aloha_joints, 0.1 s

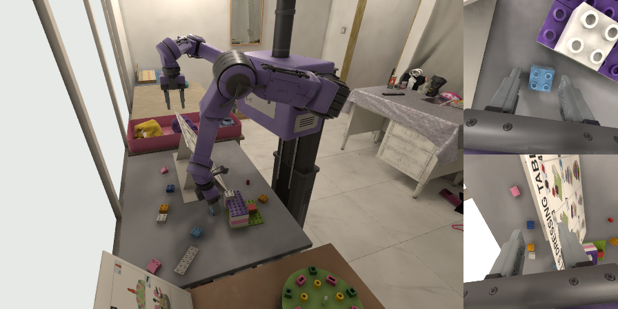R joints 130 69 65 130 -36 -111 19, 380 -241 343, 0 0 -100, -97 26 0, 47. L joints 112 -9 21 102 -22 -30 54, 366 77 31, -21 0 -98, -1 100 0, 52. Torso joints 828. Base. Camera 615 673 667, -41 -75 -53, -88 48 0
[1.959, -0.160, 0.367, 1.773, -0.376, -0.522, 0.949, 0.55, 2.262, 1.208, 1.135, 2.262, -0.625, -1.941, 0.323, 0.50, 0.828, 0.000, 0.000, 0.000]

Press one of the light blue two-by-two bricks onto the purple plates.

[1.932, -0.170, 0.357, 1.753, -0.381, -0.508, 0.945, 0.55, 2.262, 1.208, 1.135, 2.262, -0.625, -1.941, 0.323, 0.50, 0.828, 0.000, 0.000, 0.000]
